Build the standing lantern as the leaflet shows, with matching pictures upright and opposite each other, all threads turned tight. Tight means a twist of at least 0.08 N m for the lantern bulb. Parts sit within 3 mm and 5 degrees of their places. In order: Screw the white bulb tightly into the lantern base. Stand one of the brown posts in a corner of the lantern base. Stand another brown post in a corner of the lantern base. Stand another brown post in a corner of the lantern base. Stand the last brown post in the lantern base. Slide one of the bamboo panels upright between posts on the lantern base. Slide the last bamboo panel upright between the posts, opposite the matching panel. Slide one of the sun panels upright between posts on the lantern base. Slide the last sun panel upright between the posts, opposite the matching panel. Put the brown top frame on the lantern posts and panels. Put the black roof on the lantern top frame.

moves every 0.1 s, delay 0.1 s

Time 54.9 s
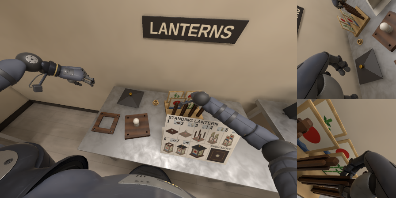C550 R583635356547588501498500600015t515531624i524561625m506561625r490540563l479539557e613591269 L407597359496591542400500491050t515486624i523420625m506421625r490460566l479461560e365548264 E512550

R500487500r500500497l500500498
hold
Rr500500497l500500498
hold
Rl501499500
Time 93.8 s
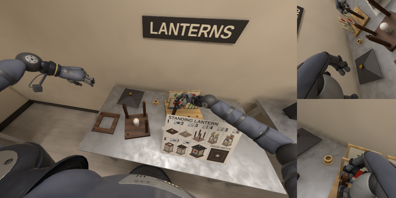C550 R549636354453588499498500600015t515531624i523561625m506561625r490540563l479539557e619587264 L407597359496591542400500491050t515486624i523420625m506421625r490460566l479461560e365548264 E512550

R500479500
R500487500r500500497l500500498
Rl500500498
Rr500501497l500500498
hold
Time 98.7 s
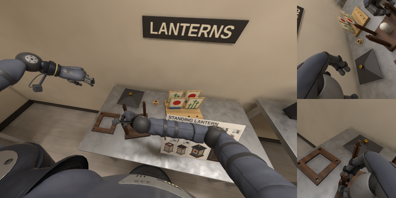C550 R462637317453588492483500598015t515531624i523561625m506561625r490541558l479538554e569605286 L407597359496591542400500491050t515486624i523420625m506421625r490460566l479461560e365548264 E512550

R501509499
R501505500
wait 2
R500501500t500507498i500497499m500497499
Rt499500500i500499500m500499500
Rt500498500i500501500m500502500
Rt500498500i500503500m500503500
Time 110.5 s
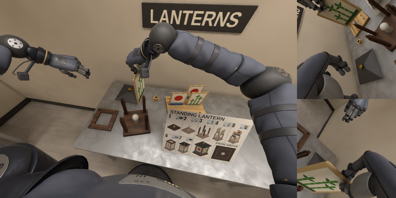C550 R482569348506592540404495528000t515538624i525552626m507554625r490542557l479539553e577546305 L407582359496591542400500491050t515486624i523420625m506421625r490460566l479461560e365548265 E512550

R457502476500482501500
R458505479500483501500
R461507481500484501500e475500504
R470509485500487501500e483493502
R481509491500491501500e490492501
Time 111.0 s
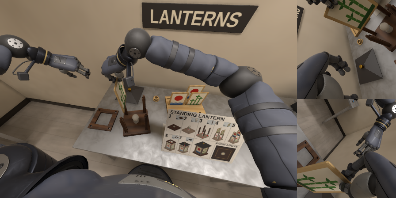C550 R461572337493592540400494497000t515538624i525552626m507554625r490542557l479539553e564546307 L407582359496591542400500491050t515486624i523420625m506421625r490460566l479461560e365548265 E512550

R491506496e496494500
hold
hold
hold
R500500500500499500500
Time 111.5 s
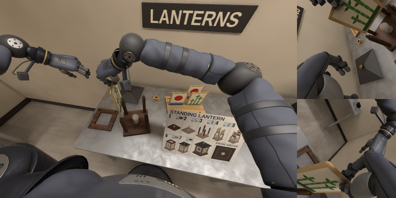C550 R458574336491592539400493494000t515538624i525552626m507554625r490542557l479539553e563544307 L407582359496591542400500491050t515486624i523420625m506421625r490460566l479461560e365548265 E512550

hold
hold
R499500499e499496500
R498501500e501491499
R498502500e501491499
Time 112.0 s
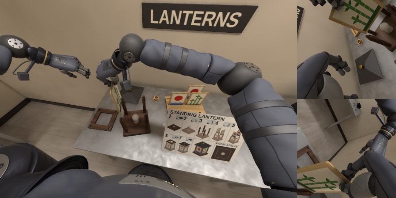C550 R457574336491592539401493493000t515538624i525552626m507554625r490542557l479539553e563543307 L407582359496591542400500491050t515486624i523420625m506421625r490460566l479461560e365548265 E512550

R499504500e502494499
R500507500e502494499
R501510500e503496499
R501510499e501498500
R500510499e501499500
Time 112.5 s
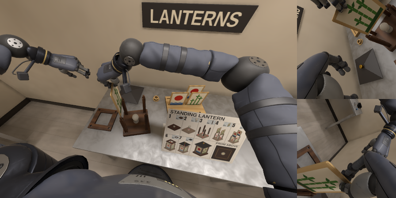C550 R457578336491592539400493493000t515538624i525552626m507554625r490542557l479539553e563540307 L407582359496591542400500491050t515486624i523420625m506421625r490460566l479461560e365548265 E512550

R501511500
R501510500
R500509500
R500507500
hold
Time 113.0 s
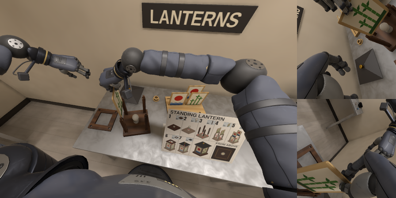C550 R457584336491592539400493493000t515538624i525552626m507554625r490542557l479539553e564542307 L407582359496591542400500491050t515486624i523420625m506421625r490460566l479461560e365548265 E512550

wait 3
R501500500
hold
R501500500
hold
hold
R500510500
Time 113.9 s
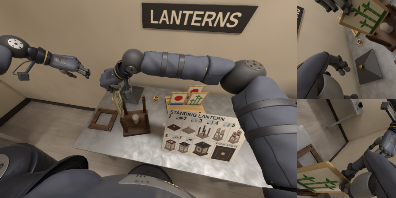C550 R457584336491592539400493493000t515538624i525552626m507554625r490542557l479539553e564543307 L407582359496591542400500491050t515486624i523420625m506421625r490460566l479461560e365548265 E512550

R500522500
R500531500
R501535500
R500536499
R500536499e499530499
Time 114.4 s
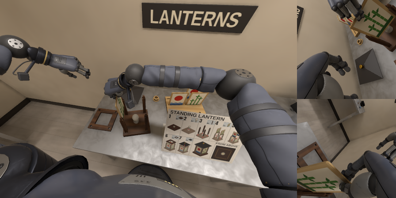C550 R457600336491592539400493493000t515538624i525552626m507554625r490542557l479539553e564552307 L407582359496591542400500491050t515486624i523420625m506421625r490460566l479461560e365548265 E512550

R500536499e499532498
R501536500e499534496
R501535501e499536494
R501533500e499529494
R500525499e499520495
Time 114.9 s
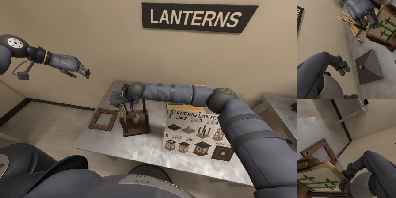C550 R457619336491592539400493493000t515538624i525552626m507554625r490542557l479539553e563570305 L407582359496591542400500491050t515486624i523420625m506421625r490460566l479461560e365548265 E512550

R500516499e499517495
R500511499e499516495
R500508500e499513496
R500505500
R501502500
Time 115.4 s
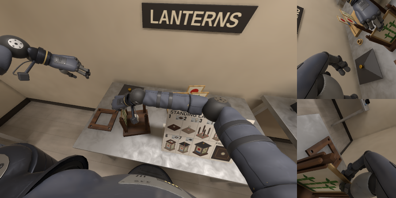C550 R457625336491591539401493493000t514538624i524552626m507554625r490542557l479539553e563577303 L407582359496591542400500491050t515486624i523420625m506421625r490460566l479461560e365548265 E512550

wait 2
Rt502511497i498493498m499495498l500499501
Rt501504499i499498499m500498499
Rt500499500i500501500m500501500l500501500
Rt500498500i500502500m500502500l500501500
Rt500497500i500503500m500503500
Rt500496500i500504500m500504500l501500500
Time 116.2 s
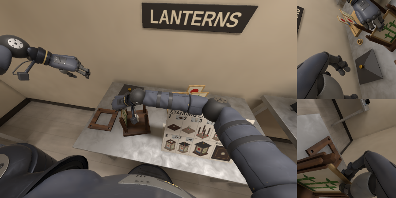C550 R457626336491592539400493493004t514536625i524554626m507556625r490542557l478539553e563577303 L407582359496591542400500491050t515486624i523420625m506421625r490460566l479461560e365548265 E512550

Rt501495500i500509500m500505500r500500502l501500502
Rt501498499i499507499r500498507
Ri499504499m499502500l500501504
Rt500501500r500500504l500500503
Rr500500502l500500503
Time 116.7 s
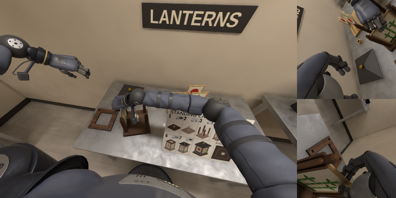C550 R458626336491592539400493493014t515532624i523562625m507561625r490540563l478540556e563577303 L407582359496591542400500491050t515486624i523420625m506421625r490460566l479461560e365548265 E512550

Rr500500502
hold
Rr500500502l501500501
R500500500
R500498500t500496500i500504500m500504500
R500489500t500492500i500507500m500508500
R502478500500501500500
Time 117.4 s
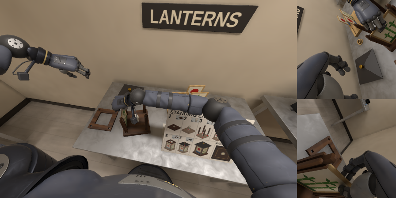C550 R457625336491592539400493493018t515530625i523564625m506563625r490540566l479539559e563576303 L407582359496591542400500491050t515486624i523420625m506421625r490460566l479461560e365548265 E512550

R509474502500505500500
R519475504500509500500
R532477507500512500500
R542480510500515499500
R547484512500516499500
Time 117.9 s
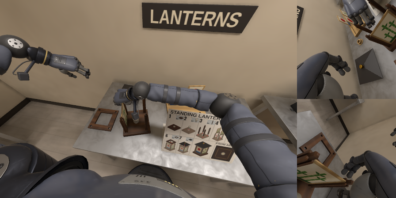C550 R468612338497592540401493508029t515525624i523569625m506569625r490541566l479539559e574571303 L407582359496591542400500491050t515486624i523420625m506421625r490460566l479461560e365548265 E512550

R548488512500516499500
R549491512500517499500
R549493513500517499500e532494489
R549494513500516499500e530493488
R549495513499516499500e529494487
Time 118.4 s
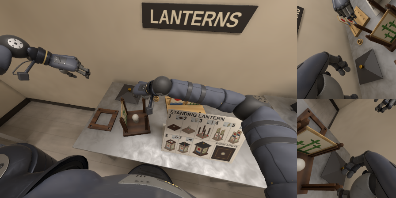C550 R495606345511591539408494539029t515525624i523569625m506569625r490541566l479539559e592568297 L407582359496591542400500491050t515486624i523420625m506421625r490460566l479461560e365548265 E512550

R550497514499516499500
R549499514500516499500
R549500514500516499500
R549501514500517499500
R550502514500517498500
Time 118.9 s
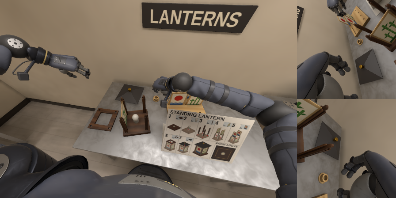C550 R523605353523592533424496565029t515525624i523569625m506569625r490541566l479539559e605568289 L407582359496591542400500491050t515486624i523420625m506421625r490460566l479461560e365548265 E512550

R550503514499516499500
R550504514499516499500e517496486
R549505514499516499500e514496488
R549506515500516499500e511500489
R549507515500516499500e511499489
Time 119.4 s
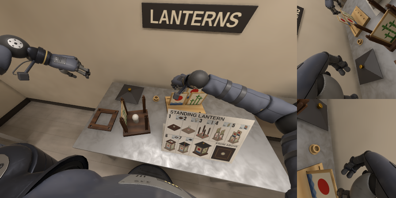C550 R550607361533592523447498585029t515525624i523569625m506569625r490540566l479539559e614567282 L407582359496591542400500491050t515486624i523420625m506421625r490460566l479461560e365548265 E512550

R549508515500517499500
R549509515500517499500
R548511514499516500500
R548512515499516500500
R546514515500516499500
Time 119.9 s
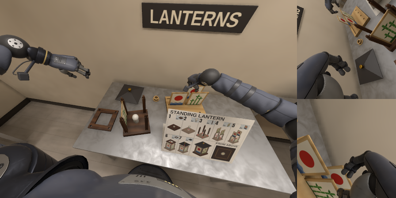C550 R578613369539592510476499597029t515525624i523569625m506569625r490540566l479539559e617568278 L407582359496591542400500491050t515486624i523420625m506421625r490460566l479461560e365548265 E512550

R542516514500515499500
R531516511500511499500
R519514507500508499500
R509508503
R503502500500501500500
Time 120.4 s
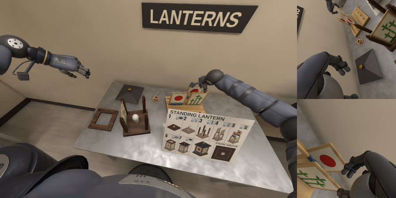C550 R595621374541591501498500600029t515525624i523569625m506569625r490540566l479539559e615571279 L407582359496591542400500491050t515486624i523420625m506421625r490460566l479461560e365548265 E512550

hold
hold
hold
hold
R499500501
hold
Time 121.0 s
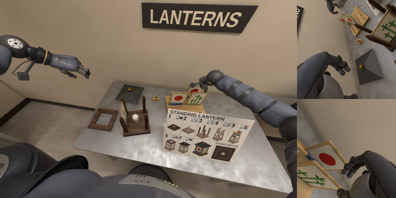C550 R595621374541591501498500600029t515525624i523569625m506569625r490540566l479539559e615571279 L407582359496591542400500491050t515486624i523420625m506421625r490460566l479461560e365548265 E512550

hold
hold
R499510500t500506500i500496500m500495500e499502500
R499520500e498505500
R499523500t500506500i500496500m500495500
R499520500t500505500i500496500m500495500
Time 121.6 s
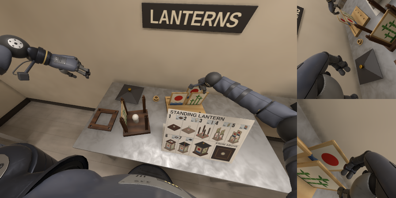C550 R595626374541591501498500600021t515530625i523565625m506565625r490540566l479539559e614573279 L407582359496591542400500491050t515486624i523420625m506421625r490460566l479461560e365548265 E512550

R499512499t500505500i500496500m500495500
R500504499t500505500i500496500m500495500
Rt500505500i500495500m500495500
Rt500505500i500495500m500495500
Rt500505500i500495500m500495500
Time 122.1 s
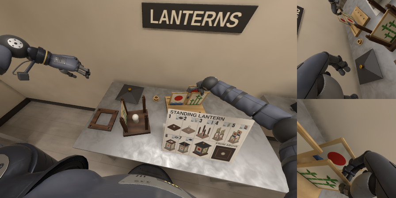C550 R595631374541591501498500600006t515537625i524559625m506557625r490540566l479539559e613574279 L407582359496591542400500491050t515486624i523420625m506421625r490460566l479461560e365548265 E512550

Rt500505500i500495500m500495500
Rt500500499i500495500m500500499
R500499500t501506498i500499499m500498498
R500493500t501512496i499497498m500495497r500500498l500500499
R500486500t502518494i499495497m500493497r500500497l500500497
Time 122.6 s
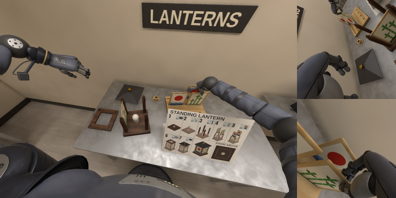C550 R595630374541591501498500600002t515538625i524555626m506555625r490540566l479539559e613574279 L407582359496591542400500491050t515486624i523420625m506421625r490460566l479461560e365548265 E512550

R500481500i498493497m499492497l501500497
R500480500r500500497
R500482499r500500497l501501498
R500486499l500500498
R500491500r500500497l500500498
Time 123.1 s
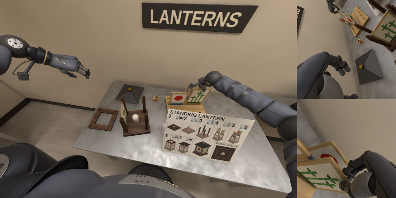C550 R595621374541591501498500600000t515540625i523555625m506554625r490540562l479540555e615570279 L407582359496591542400500491050t515486624i523420625m506421625r490460566l479461560e365548265 E512550

Rl500500498
Rr500501497l500501498
hold
Rr500501498l501499500
Rr500500499
hold
Rl501499501
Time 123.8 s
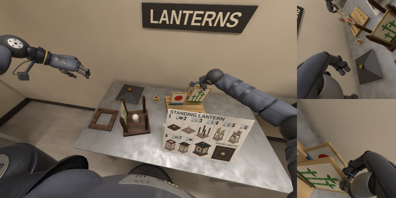C550 R595619374541591501498500600000t515540625i523555625m506554625r490541558l479539553e615570279 L407582359496591542400500491050t515486624i523420625m506421625r490460566l479461560e365548265 E512550

hold
R500500500
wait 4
R504498488500496500500
R506495475500490500500
R504490462500486500500e530490463
R497485455500483500500e530486459
R485479459500481500500
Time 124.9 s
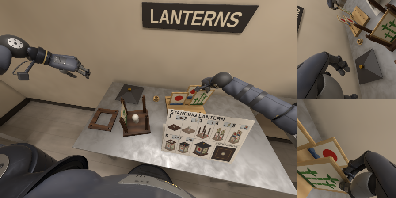C550 R596616362541591508482500598000t515540625i523555625m506554625r490541558l479539553e626566265 L407582359496591542400500491050t515486624i523420625m506421625r490460566l479461560e365548265 E512550

R471475467499481500500
R461473479499481500500
R457473488499481500500
R455474493499480500500
R455474496500480500500
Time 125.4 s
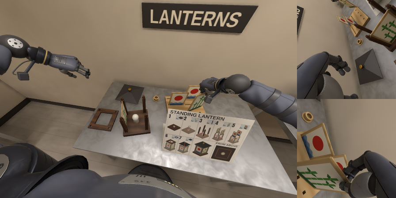C550 R578603349536591522448500585000t515540625i523555625m506554625r490541558l479539553e629561262 L407582359496591542400500491050t515486624i523420625m506421625r490460566l479461560e365548265 E512550

R455475499500481500500e491488520
R455475500500481500500
R454476501499481500500
R453478502499481501500
R454478502500481501500
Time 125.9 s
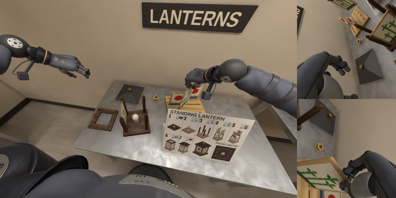C550 R552589349526591533421501561000t515540625i523555625m506554625r490541558l479539553e622556275 L407582359496591542400500491050t515486624i523420625m506421625r490460566l479461560e365548265 E512550

R454478501500481500500
R454478501500481500500
R453479500500481500500
R453481498500481500500e475489524
R453482497501481500500
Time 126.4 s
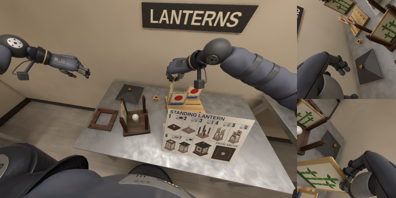C550 R526577350513591540404501529000t515540625i523555625m506554625r490541558l479539554e608550289 L407582359496591542400500491050t515486624i523420625m506421625r490460566l479461560e365548265 E512550

R453483494501481501500
R453485491500481501500
R454490487500481500500
R458496484500482500500
R471505485500486500500
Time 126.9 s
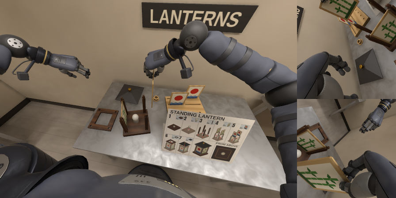C550 R500570345498591542400501493000t515540625i523555625m506554625r490541558l479539554e592549299 L407582359496591542400500491050t515486624i523420625m506421625r490460566l479461560e365548265 E512550

R484512488500490500500
R495510494500495501500
hold
R501500500
hold
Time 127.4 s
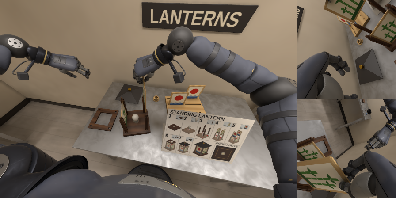C550 R493574341492591542402501480000t515540625i523555625m506554625r490541558l479539554e590552300 L407582359496591542400500491050t515486624i523420625m506421625r490460566l479461560e365548265 E512550

hold
hold
R500501499501499500500
R500502499
R500505499
